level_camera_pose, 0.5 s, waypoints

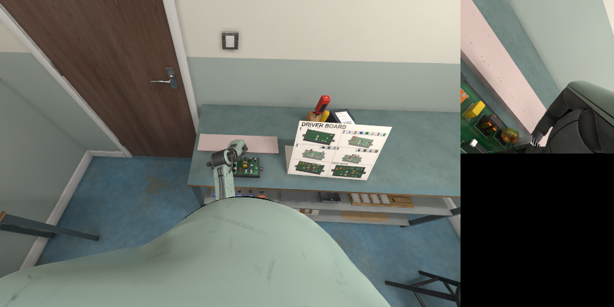R 60 829 513, 43 90 6, 10 -12 99, 0, tips 19 44 148, 21 71 150, 9 53 76, -13 51 68. Base. Camera 899, 0 84 54, 100 0 0
R515707378543590506510488599000t500500500i500500500m500500500r500500500 B500500500

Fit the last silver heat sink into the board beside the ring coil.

R515708378543590506510488599001t501509497i501492498
